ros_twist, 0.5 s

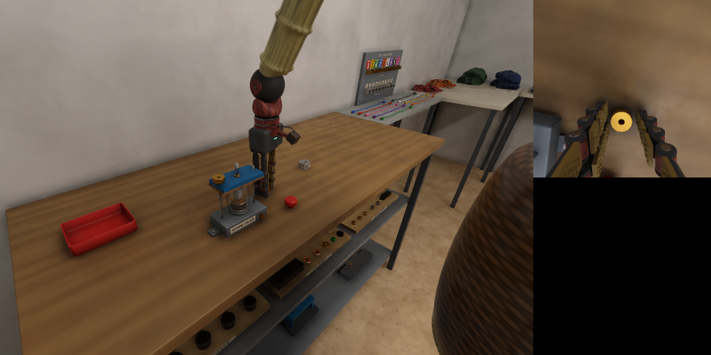R 619 194 22, 0 0 -100, 48 -88 0, 34. Camera 52 501 409, 77 -42 -49, -47 -88 1

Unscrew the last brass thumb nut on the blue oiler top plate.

twist: {linear: {x: -0.001, y: 0.000, z: 0.027}, angular: {x: 0.00, y: 0.00, z: 0.00}}
gripper: {position: 0.034}
